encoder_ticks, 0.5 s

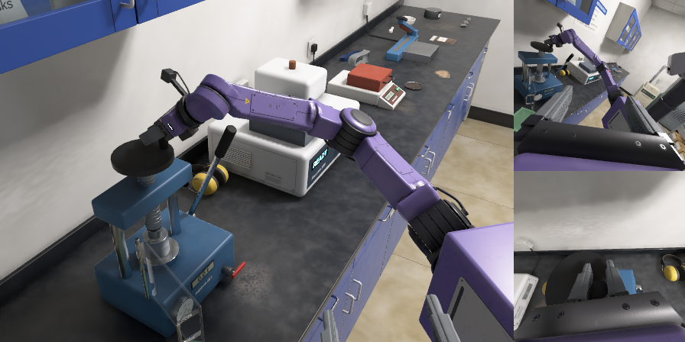R joints 142 69 58 78 45 81 18, 614 -601 473, 66 -46 -59, -57 -82 1, 26. L joints 158 48 46 97 55 -87 142, 396 80 611, -29 -95 -14, -93 24 27, 94. Torso joints 822. Camera 592 344 1003, -19 -80 -57, -97 23 1
3661,2838,2708,2934,2565,2969,2247,26,3840,2593,2568,3151,2674,1053,3667,94,822

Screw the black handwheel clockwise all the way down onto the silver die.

3650,2775,2704,3013,2538,3021,2360,22,3841,2600,2565,3151,2672,1049,3670,94,822
